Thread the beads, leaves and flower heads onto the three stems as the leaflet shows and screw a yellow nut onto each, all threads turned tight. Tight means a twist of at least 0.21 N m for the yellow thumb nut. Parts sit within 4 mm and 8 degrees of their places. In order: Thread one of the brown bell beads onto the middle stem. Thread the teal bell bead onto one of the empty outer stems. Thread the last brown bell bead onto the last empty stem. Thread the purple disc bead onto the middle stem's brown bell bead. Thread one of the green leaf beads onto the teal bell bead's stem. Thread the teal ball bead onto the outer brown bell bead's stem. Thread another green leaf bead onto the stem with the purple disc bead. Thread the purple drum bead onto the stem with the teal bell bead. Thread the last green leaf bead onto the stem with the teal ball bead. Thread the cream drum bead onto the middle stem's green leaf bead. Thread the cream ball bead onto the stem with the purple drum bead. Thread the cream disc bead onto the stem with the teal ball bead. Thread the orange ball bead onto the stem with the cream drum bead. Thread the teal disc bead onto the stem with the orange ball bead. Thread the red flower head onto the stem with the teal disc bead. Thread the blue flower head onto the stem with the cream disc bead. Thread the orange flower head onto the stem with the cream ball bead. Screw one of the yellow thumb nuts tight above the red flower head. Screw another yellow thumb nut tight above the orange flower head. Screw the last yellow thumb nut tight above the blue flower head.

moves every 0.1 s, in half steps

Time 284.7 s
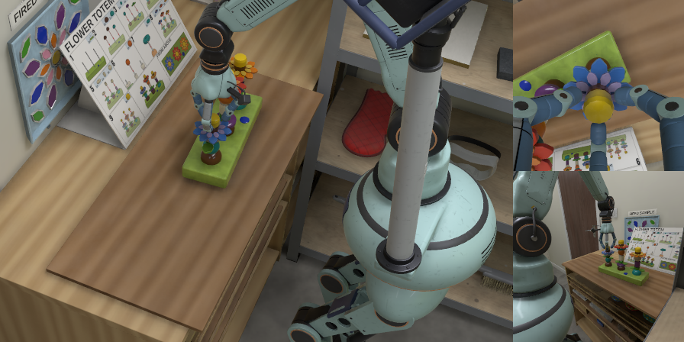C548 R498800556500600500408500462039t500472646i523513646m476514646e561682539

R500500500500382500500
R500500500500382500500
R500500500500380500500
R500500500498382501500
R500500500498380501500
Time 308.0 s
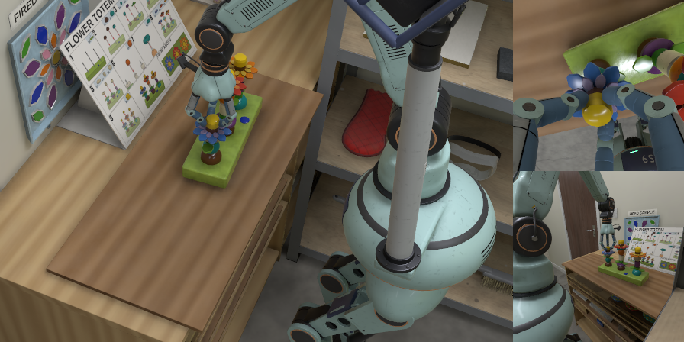C548 R497802557499600500591501541023t500480645i517503645m486516646e561682540

Ri468502483
hold
Rt501520489i469501483m518467480
R501500497
Rt501520489i469502483m518466479
hold
Rt501520489i470503484m518465479
R499500498
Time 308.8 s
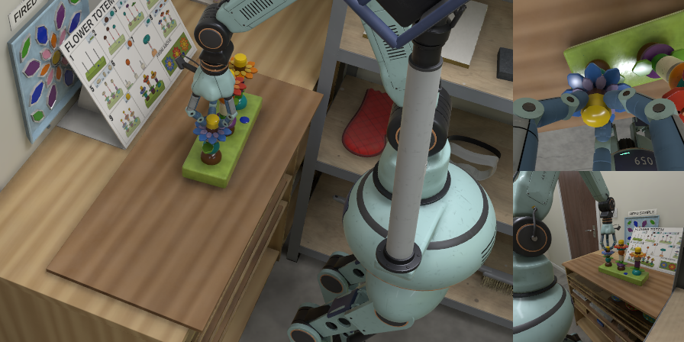C548 R497802557500600500591500542023t500480645i514507645m484515646e561682540

hold
R499500498t501521489i474500485
hold
R500500500500500500500
hold
Rt501521489i475500487
hold
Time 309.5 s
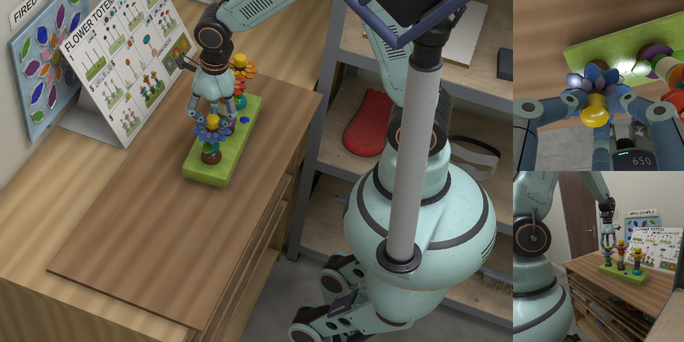C548 R497802558500600500590500543023t500479645i512510645m483514646e560682540

hold
R499500496t500512495i487498494m515481490
R500500492t500501500i499500500m501498500
R501500491t500498500i501501500m498501500
Rt500496500i502502499m496501500
Rt500494500i506505499m493500500
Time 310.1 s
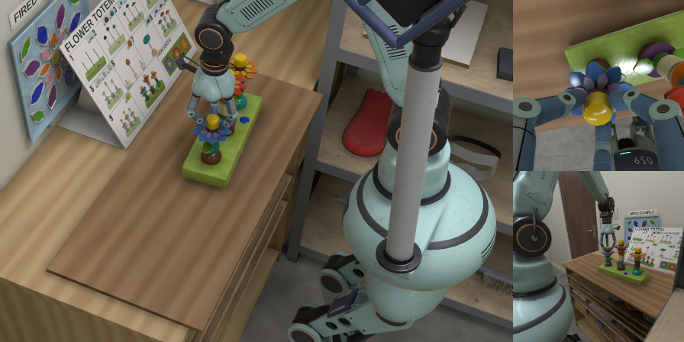C548 R497802557500600500590500543031t500476646i517511646m481517646e561682540

R501500496t500493500i508505500m492499500
Rt500497500i509504500m495499500
Ri505501501
R500492500t500500501m499499500
R501474496
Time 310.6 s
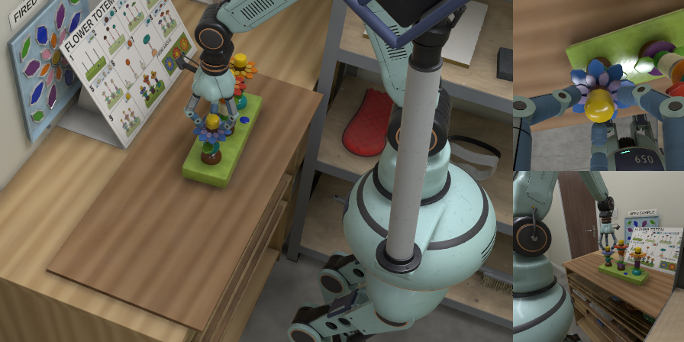C548 R497800556500600500590500543042t500471646i525515646m475515646e561682539

R506450477m500499500
R511430448
R518418421500498500500
R521418406499496498500
R522422397499494498500
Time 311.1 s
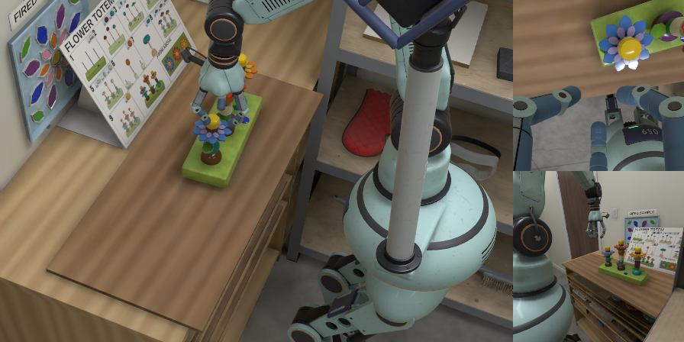C548 R502780537500600500590500544042t500471647i525515646m475515646e576675533

R521424397
R518434411499496498500
R515452433
R508470458
R502486480
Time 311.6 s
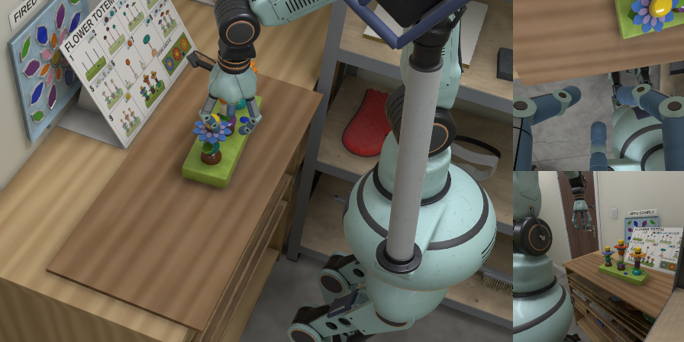C548 R506767519500600501589500546042t500471647i525515646m475515646e586673531

hold
hold
hold
hold
hold
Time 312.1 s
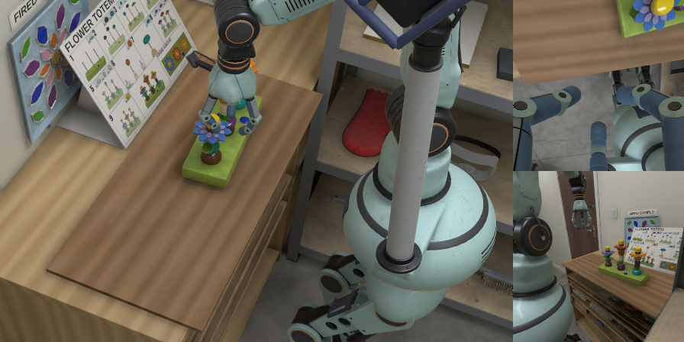C548 R506767519500600500589500546042t500471647i525515646m475515646e586673531

hold
hold
hold
hold
hold
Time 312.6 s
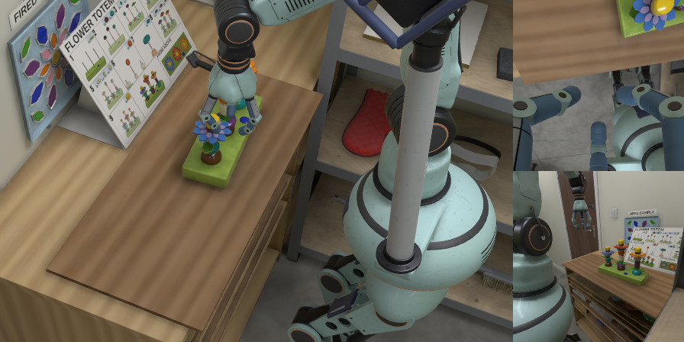C548 R506767519500600500589500546042t500471647i525515646m475515646e586673531

done
